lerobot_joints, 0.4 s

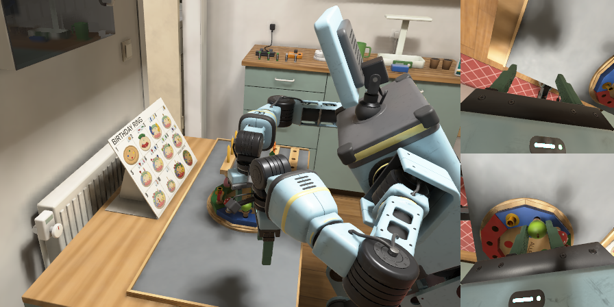R joints 128 -2 -89 83 91 -91 -35, 479 95 90, 0 0 -100, 87 50 0, 35. L joints 148 79 -98 130 -79 97 -113, 391 353 150, 0 1 -100, 26 -96 -1, 80. Torso joints 248. Base. Camera 330 1111 781, 18 -88 -45, -98 -21 3
{"right_j1.pos": 127.8, "right_j2.pos": -2.3, "right_j3.pos": -89.1, "right_j4.pos": 82.6, "right_j5.pos": 91.3, "right_j6.pos": -90.8, "right_j7.pos": -34.9, "right_grip.pos": 32, "left_j1.pos": 148.0, "left_j2.pos": 78.8, "left_j3.pos": -98.4, "left_j4.pos": 130.1, "left_j5.pos": -78.7, "left_j6.pos": 97.4, "left_j7.pos": -112.9, "left_grip.pos": 72, "t1.pos": 248.0, "forward.pos": 0.0, "left.pos": 0.0, "turn_left.pos": 0.0}

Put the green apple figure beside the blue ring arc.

{"right_j1.pos": 126.9, "right_j2.pos": -2.3, "right_j3.pos": -91.0, "right_j4.pos": 82.7, "right_j5.pos": 90.7, "right_j6.pos": -88.8, "right_j7.pos": -34.9, "right_grip.pos": 0, "left_j1.pos": 148.0, "left_j2.pos": 78.8, "left_j3.pos": -98.4, "left_j4.pos": 130.1, "left_j5.pos": -78.7, "left_j6.pos": 97.4, "left_j7.pos": -112.9, "left_grip.pos": 72, "t1.pos": 248.2, "forward.pos": -0.1, "left.pos": 0.1, "turn_left.pos": 0.0}
